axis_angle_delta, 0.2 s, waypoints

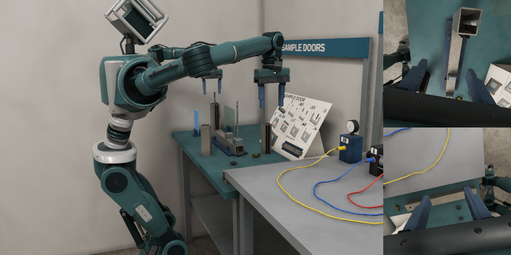R 459 -400 332, 0 0 -100, -100 0 0, 59. L 480 353 285, 0 1 -100, 99 -14 0, 68. Base. Camera -104 -1542 546, 23 95 -22, 97 -25 -4

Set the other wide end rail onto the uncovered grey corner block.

right position: -0.1 0.0 0.0
left position: -6.4 -12.8 -5.0; rotation: -0.03 0.01 -1.00 12.0
base: 0.0 0.0 0.0
